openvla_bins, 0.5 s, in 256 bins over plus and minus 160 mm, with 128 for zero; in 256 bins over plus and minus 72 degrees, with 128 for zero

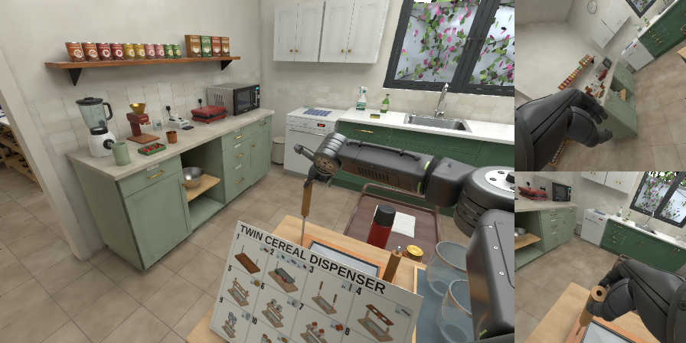R 161 37 735, -33 73 60, 53 -39 75, 11, tips 15 22 104, 14 53 105, 5 38 53, -8 36 47, -18 35 43. L -533 93 288, -7 65 75, -7 75 -66, 16, tips 13 -25 105, 20 -53 105, 5 -54 106, -8 -34 55, -18 -33 50. Base. Head -28 27. Camera 671, 0 -89 -46

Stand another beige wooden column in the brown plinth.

132 132 136 124 127 131 0 128 128 128 128 128 128 128 128 128 128 128 128 128 128 128 128 128 128 128 128 128 53 128 128 128 128 128 128 128 128 128 128 128 128 128 128 128 128 128 128 128 128
